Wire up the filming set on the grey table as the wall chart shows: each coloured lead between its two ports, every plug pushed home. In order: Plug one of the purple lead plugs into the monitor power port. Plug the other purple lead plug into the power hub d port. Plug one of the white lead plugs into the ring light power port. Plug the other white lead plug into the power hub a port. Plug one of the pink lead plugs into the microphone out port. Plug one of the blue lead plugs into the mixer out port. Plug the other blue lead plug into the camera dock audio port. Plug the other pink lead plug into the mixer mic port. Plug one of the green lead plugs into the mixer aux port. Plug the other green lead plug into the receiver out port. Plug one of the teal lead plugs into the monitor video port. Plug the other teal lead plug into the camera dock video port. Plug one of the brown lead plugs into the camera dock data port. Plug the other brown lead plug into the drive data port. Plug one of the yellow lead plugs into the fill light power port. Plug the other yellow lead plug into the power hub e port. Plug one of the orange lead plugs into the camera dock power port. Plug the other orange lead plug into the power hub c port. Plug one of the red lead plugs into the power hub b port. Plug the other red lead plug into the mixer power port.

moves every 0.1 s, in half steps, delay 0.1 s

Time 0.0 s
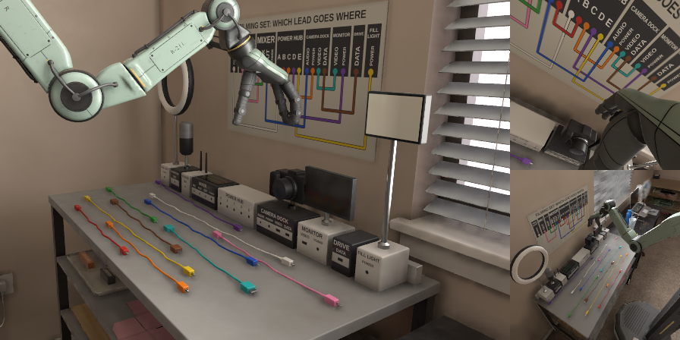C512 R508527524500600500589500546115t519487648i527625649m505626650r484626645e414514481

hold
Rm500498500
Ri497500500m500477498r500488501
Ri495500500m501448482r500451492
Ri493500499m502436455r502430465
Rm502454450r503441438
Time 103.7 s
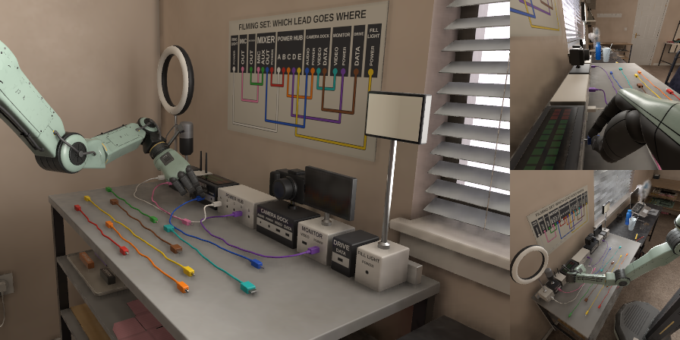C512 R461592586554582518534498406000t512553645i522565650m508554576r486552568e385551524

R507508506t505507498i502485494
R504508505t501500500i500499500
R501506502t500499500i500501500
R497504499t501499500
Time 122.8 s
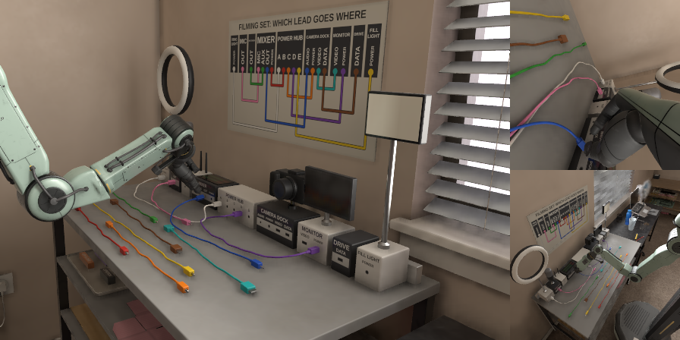C512 R457586583544582537444493583006t519539649i521574650m508552589r487549580e391568487

Rt500499500i500501500
R501502502497500497500
R500504504493500494500
R500504506491500495500
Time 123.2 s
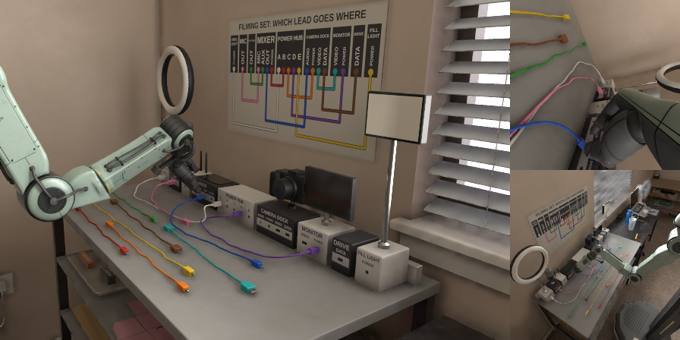C512 R457586583544582536444494583006t519538649i521574650m508552589r487549580e391568487

R500504506491500495500
R500504506493500494500
R500504504493500492500
R501504502491498493500
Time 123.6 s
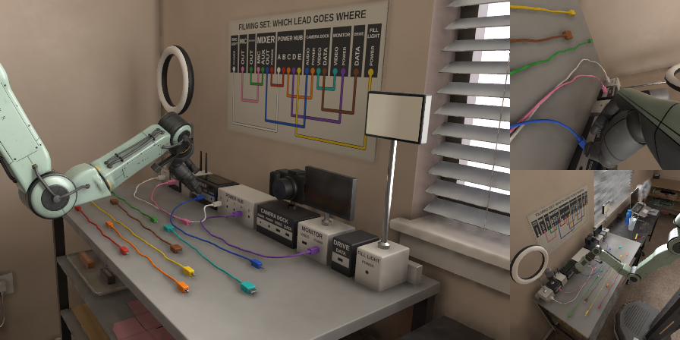C512 R457588584549582530444503583007t519538649i521575650m508552589r487549580e391567489

R499502503491498495500
R500504504491500495500
R500504504493500494500
R500502504493500494500
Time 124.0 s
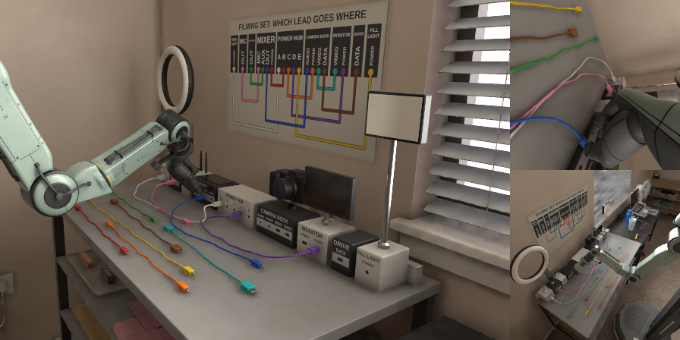C512 R457588584552582526444510582007t519538649i521575650m508552589r487549580e391567491

R501502502491500493500
R501504502491498493500
R501504502493498494500
R501504502493500494500
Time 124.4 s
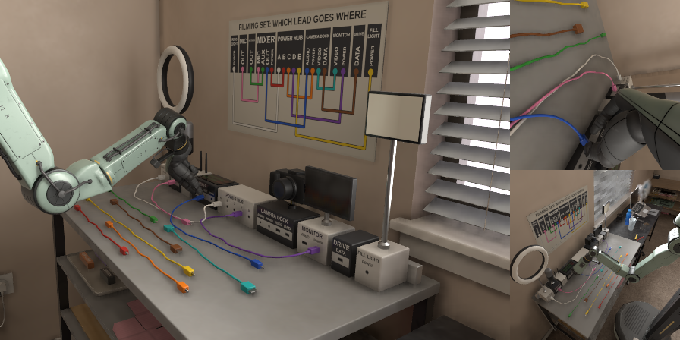C512 R458589585556580521444519580007t519538649i521575650m508552589r487549580e391566493

R499506503491500495500
R499508503491500495500
R503508501493500494500
R504512499496498495500
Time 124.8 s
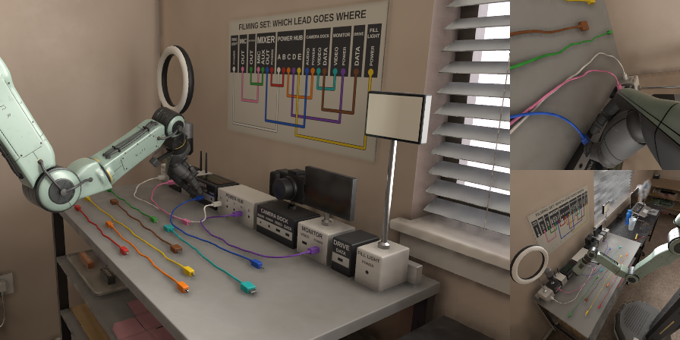C512 R458591585560579516445526579007t519538649i521575650m508552589r487549580e391566495

R506516498
R506512498
hold
hold
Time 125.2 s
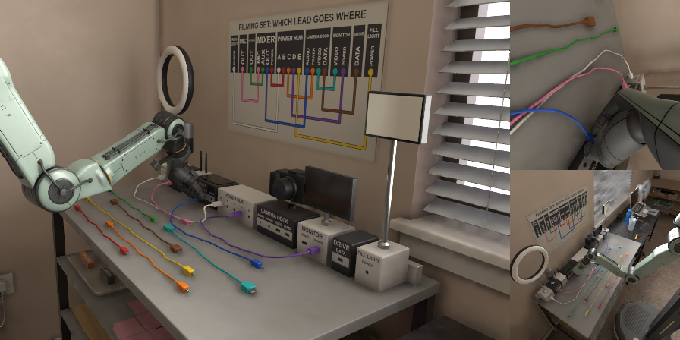C512 R459593585561578515444528578007t519538649i521575650m508552589r487549580e391566495

hold
Rt500504500i500495500
Rt500506500i500494500
Ri501493500
Rt500501500i500497499
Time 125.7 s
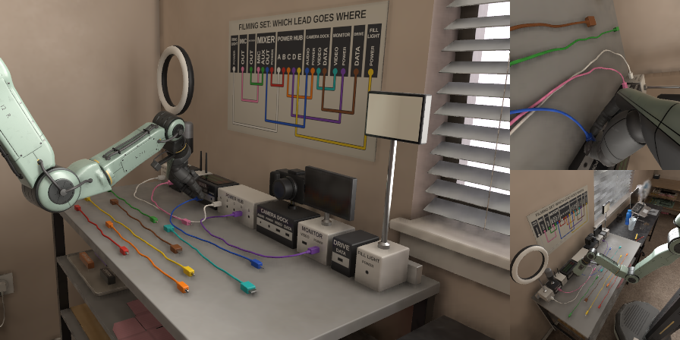C512 R459593585561578515444528578003t519540649i521572651m508552589r487549580e391566495

Rt501506498i501491497m500500499r500500499
Rt502513496i503486495m500500496r500500496
Rt502518494i503482494
R499500498m500500496r500500496
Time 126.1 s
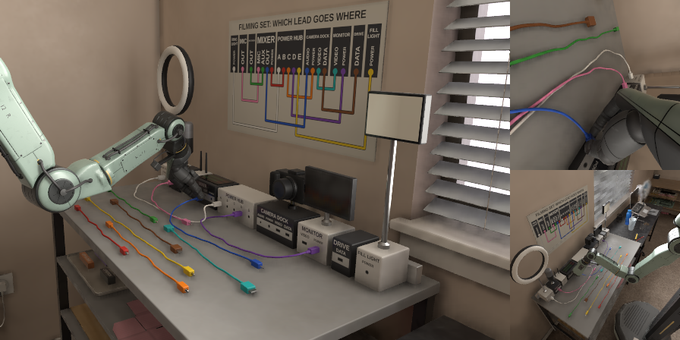C512 R459593585561578515444528578001t519541649i521570650m508553588r487549578e391566495

Rm500500496r500500497
Rr500500497
Rm500500496r500500497
Rm500500496r500501497
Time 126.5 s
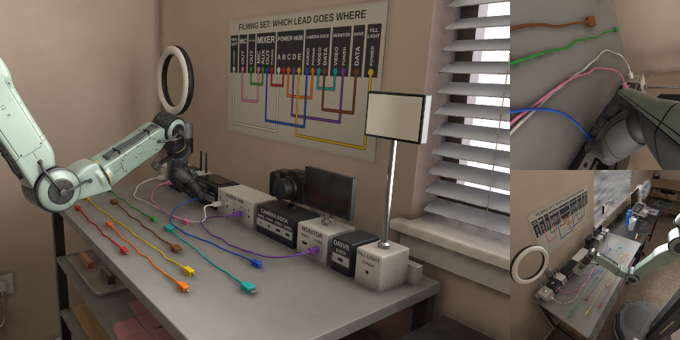C512 R459593585561578515444528578000t519542649i521570651m508553583r487549574e391566494

hold
R501500502t504524491i505475490m500500497r500501497
R503500503t504528489i505471488m500501497
R507500506t504529488i501471486r500501498
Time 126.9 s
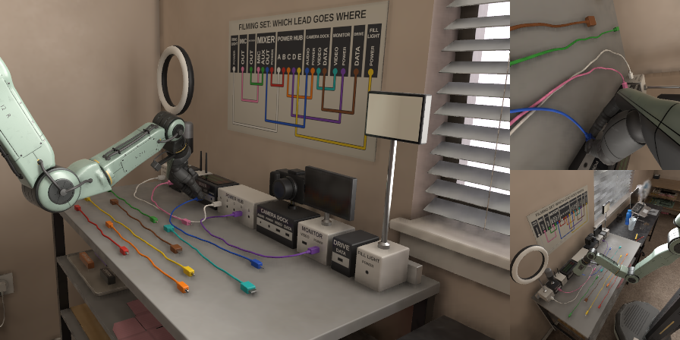C512 R459593585561578515445528578000t520543648i531567651m508553578r487550570e391566495

R507502508500500500500m500501498r500501498
R511498513500502500500t506529489r500502499
R517498515t507529488i502474488
R519498514
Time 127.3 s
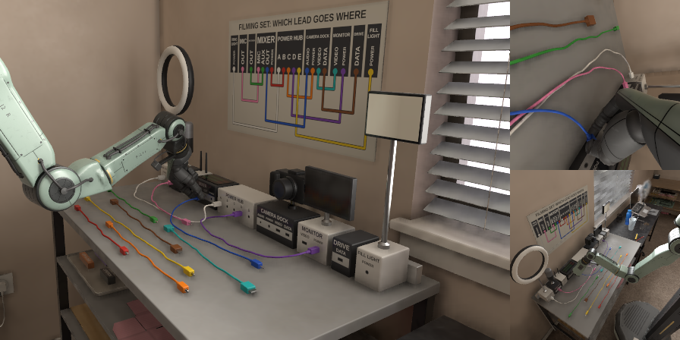C512 R459594585560579514445528579000t518542649i524566650m508554576r487551568e391565496

R519500514
R515502511
hold
hold
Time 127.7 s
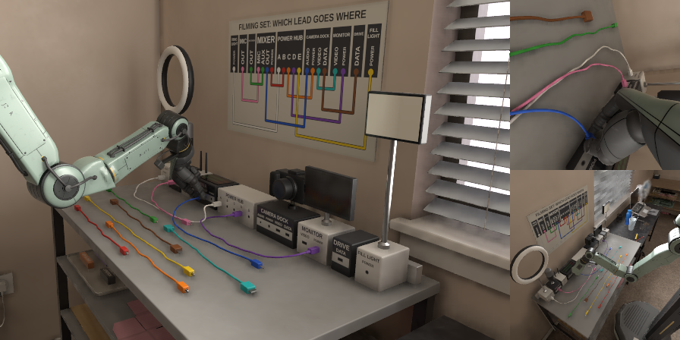C512 R461593587560579514445528579000t522542649i525567650m508554576r487552568e393564497

R508500503t503525491i501478491
R504500500503500497500t502522492i500481492
R501502497t502519494i499483493
R499502496501498497500t502517495i498485494
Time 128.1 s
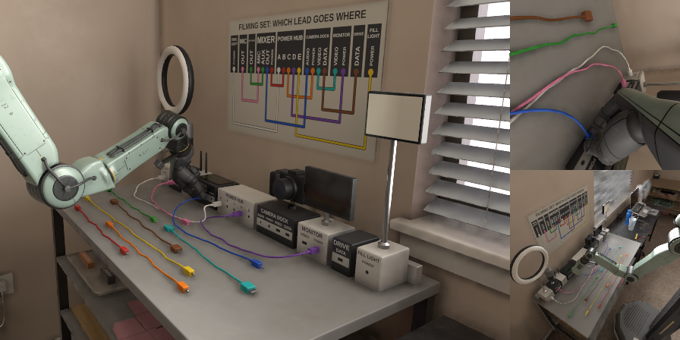C512 R461593586561578515445528579000t522542648i526567651m508554576r487552568e392565496

R501500497t504516495i501486495
R502498499t505515496i502487496
Ri502488496
Rt505514496
Rt504510497i501491497
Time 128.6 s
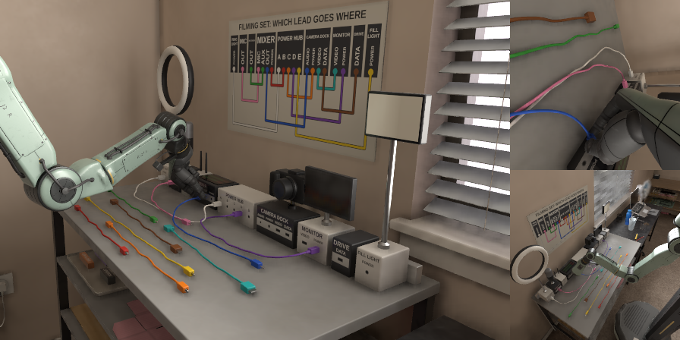C512 R460593586561577515445528578000t519542649i522569651m508554576r487552568e391565495

R503500501t501503499i500497499
R505500502t500499500i499500500
R503498501i500501500
R500496500t500499500
R497494499t500499500i500500499
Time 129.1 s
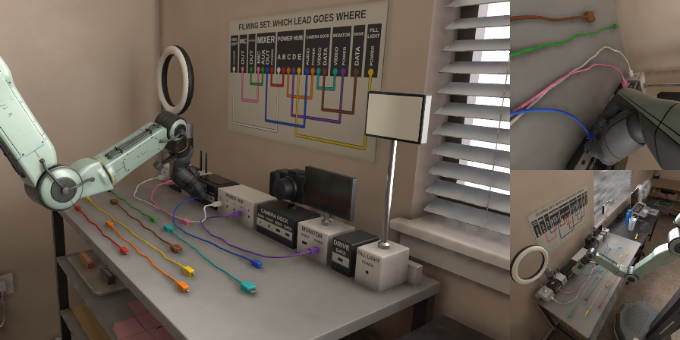C512 R461593586561577515445528579003t519541649i521571651m508554576r487552568e391565496

R496490495t500497500i500502500
R491486493t500496500i500504500
R487482490t500498500
R487484488t500499500
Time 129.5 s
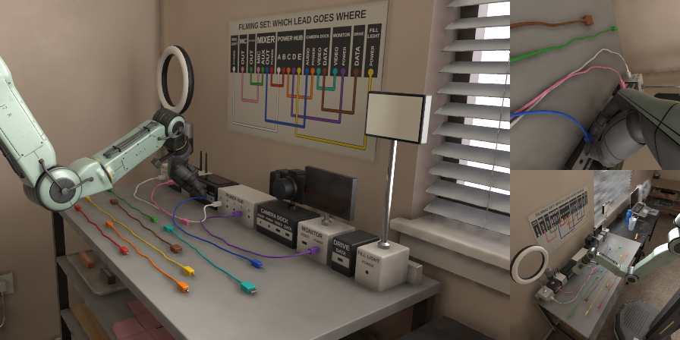C512 R459591585562577516445528579007t519538649i521574651m508554576r487552568e391565495

R488486485m500498504r500498504
R493488472501506502500t500501500i499500500m500499504r500499506
R501488452501512504500m500499509r500499506
R507484431503518503500i500499500m500501506r500499506
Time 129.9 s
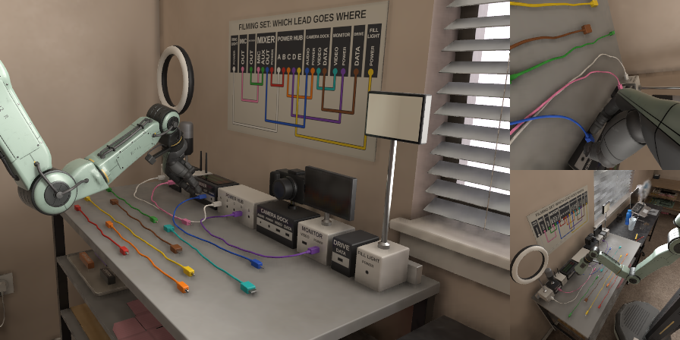C512 R457587578561578514448527581007t519538649i521575651m508552581r487551573e389568491

R509484415503524503500m500500504r500498505
R511482408506530504500m500500503r500498505
R513482407506534504500m500500503
R516486410506536504500
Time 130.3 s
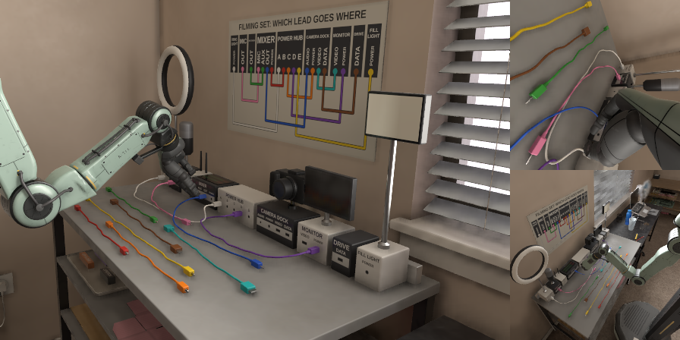C512 R459584560561579506463522590006t519538649i521575651m508552586r487548579e384571483

R520490415505538502500m500500503
R521492423507538502500
R523492428507538502500
R525494432507536502500
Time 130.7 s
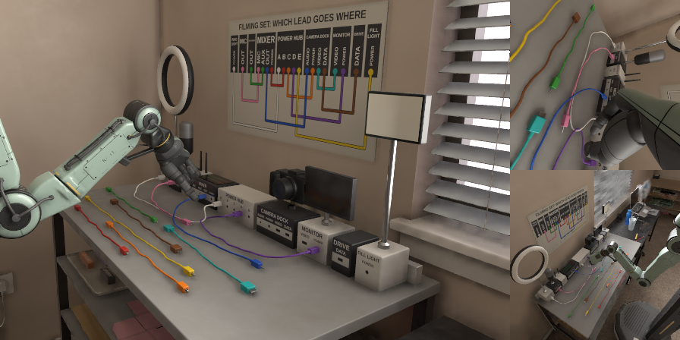C512 R463581541559581494489515598006t519538649i521574651m508552589r487548580e379573474

R527496433506536500500
R530498434506538500500
R531498438508538499500
R534500439507536497500
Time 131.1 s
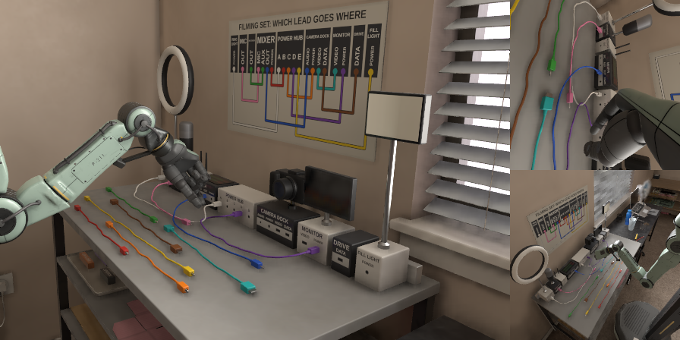C512 R469580526555582483517509598006t519538649i521574651m508552589r487548580e375574470

R537502440506536498500
R538504440506536498500
R543506440507536495500
R549510440507536495500
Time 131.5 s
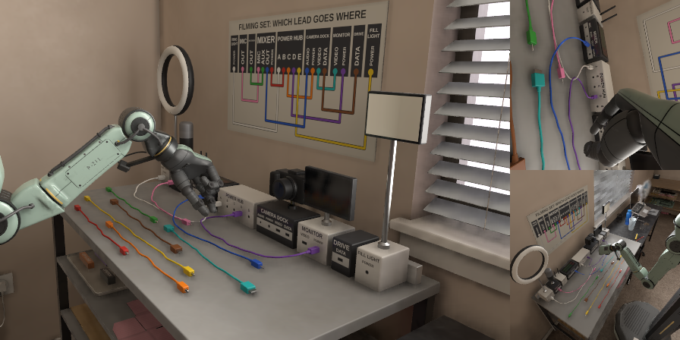C512 R477581512550583473544503590006t519538649i521574651m508552589r487548580e373575467

R555510437507536495500
R562514434507536495500
R569518434506534493500
R571518440504528494500
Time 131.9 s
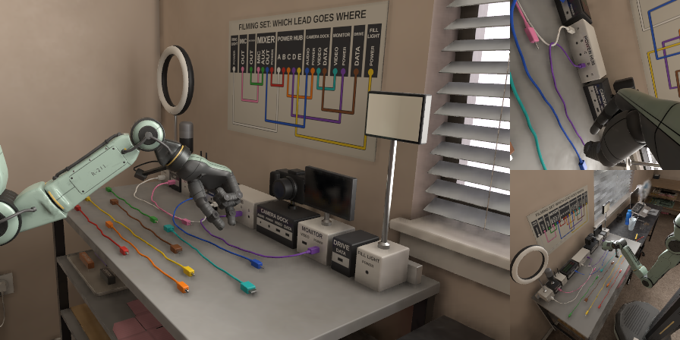C512 R489584497543583465567496574006t519538649i521574651m508552589r487548580e375575467

R565516446502522495500
R554514457500514496500
R539510469499506498500
R519506484
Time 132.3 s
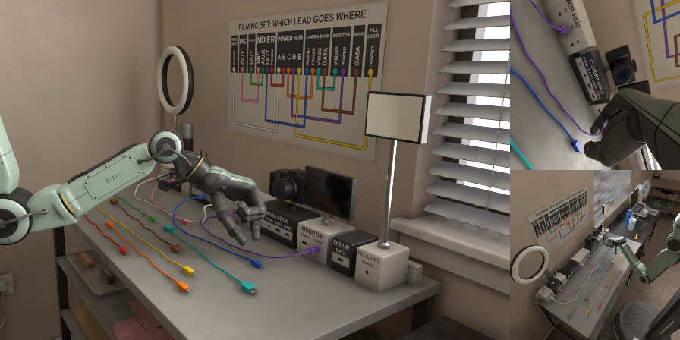C512 R502587486540583461577493564006t519538649i521574651m508552589r487548580e381573467

hold
hold
hold
hold
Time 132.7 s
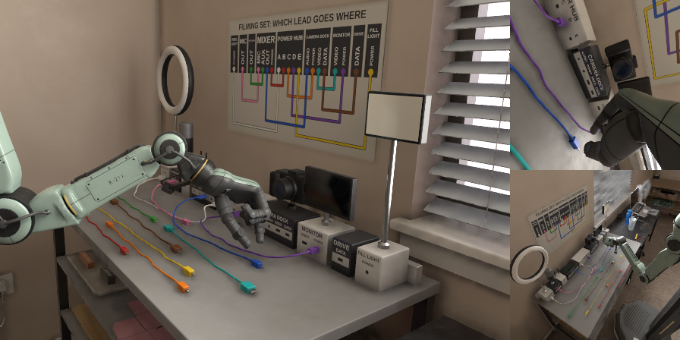C512 R504588484540583460577493564006t519538649i521574651m508552589r487548580e383573467

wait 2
R503514497
R504528494
R504532494
R505530496501500497500
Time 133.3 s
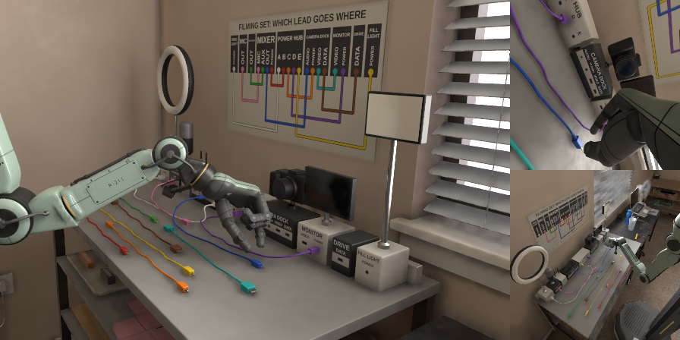C512 R504592484540583460577493564006t519538649i521574651m508552589r487548580e382573466

R503526497
R499524498
R499518498
R500512500
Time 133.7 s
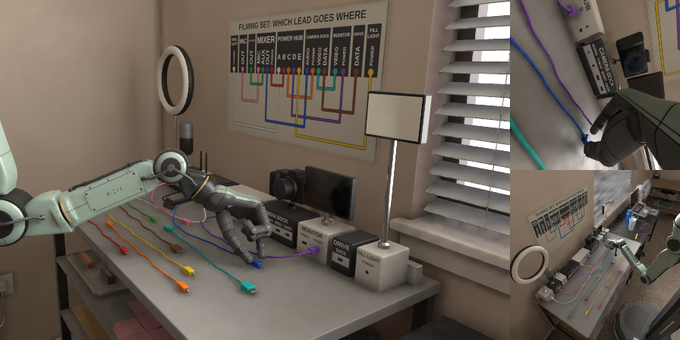C512 R505597483541582461577492564006t519538649i521574651m508552589r487548580e380574466

R500506500
hold
hold
R500502500t501504500i500494500
Rt501506500i501493500
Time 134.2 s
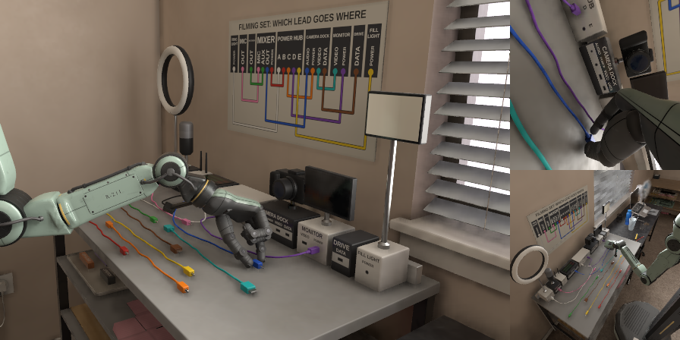C512 R505598483541582461577492564006t518539649i521574651m508552589r487548580e380574466

Ri501492499
Rt501502499i500496499
Rt502507498i501492497m500500499r500500499
Rt502512496i502487496m500500496r500500496
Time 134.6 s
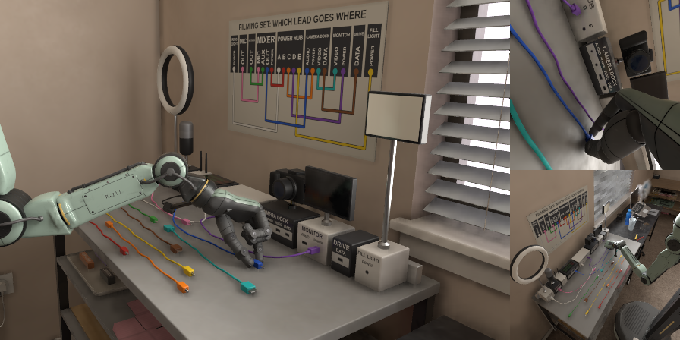C512 R505598483541582461577492564001t518541649i521569651m508552589r487548580e380574466

Rt503515495i503486495
Rt503516495i502486495m500500496r500500496
Rt502511497i501490497m500500496r500500497
Rt502506499i500493498m500500496r500500497
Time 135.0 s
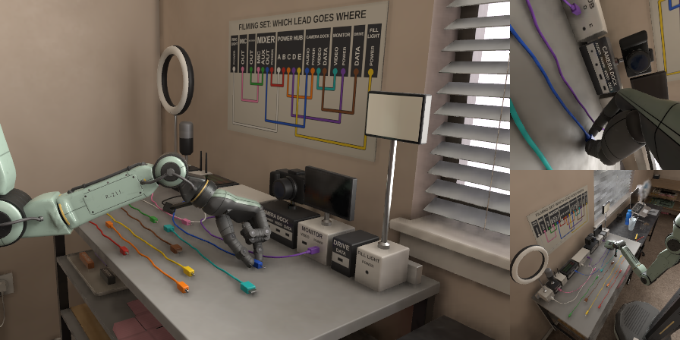C512 R505599483541582461577492564000t518542648i522568651m508553585r487548576e380574466

Rt502507498i501493498m500500496r500500497
Rm500500496r500501497
Rr500501497
R500494500
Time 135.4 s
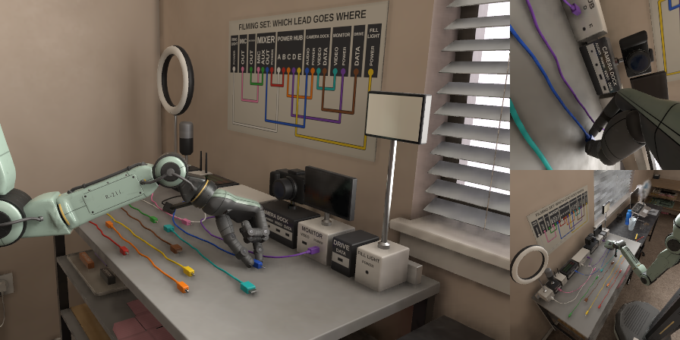C512 R505599483541582461577492564000t518541649i522568651m508553580r487549572e380574466

R500478500t503508498m500501499r500502499
R498464505500496500500
R493456516500486500500
R489456522500478500500
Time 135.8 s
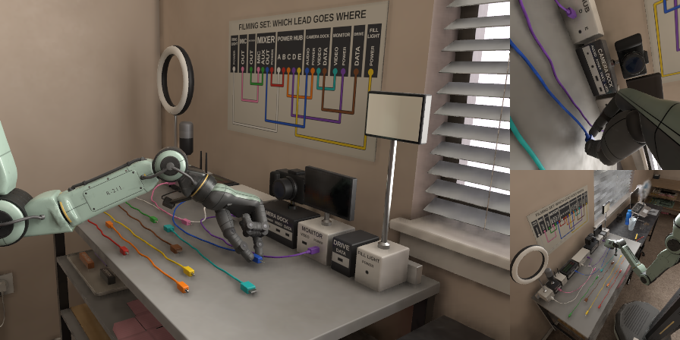C512 R505594483542582461576492565001t519541649i522568651m508554578r487551570e381574466

R486460525500470500500r500500499
R484468526501466502500t501510497i501491497m500500499
R482478526503464501500t502511497i502489497m500500498r500500498
R481486527502464499500t502513496i502488496
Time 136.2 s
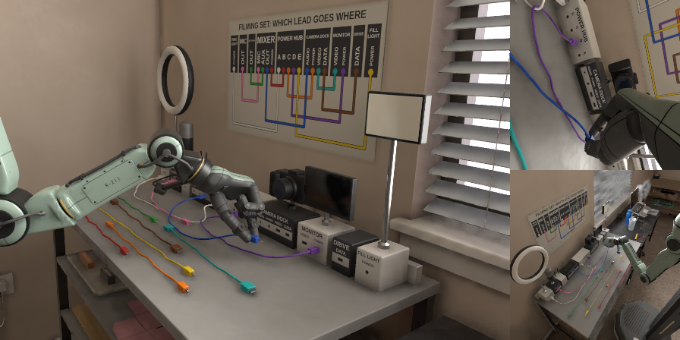C512 R502586489549582471560492579001t519541649i522568651m508554578r487551569e382573466

R479490530500464500500t502514496i502487495
R478494530501462502500t502515495i502486494
R477498529503462501500i502486495
R478502530503464501500r499501500
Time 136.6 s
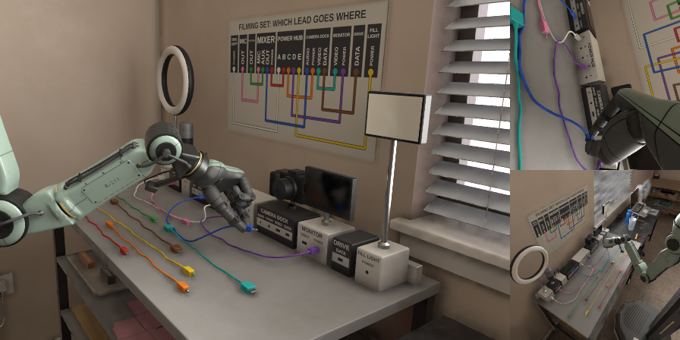C512 R497583496555582486536492593000t518541648i522568650m508554576r487551568e382573465

R476502533501464502500t503514496
R478502532501464502500
R482502531503464501500
R487502531503464503500
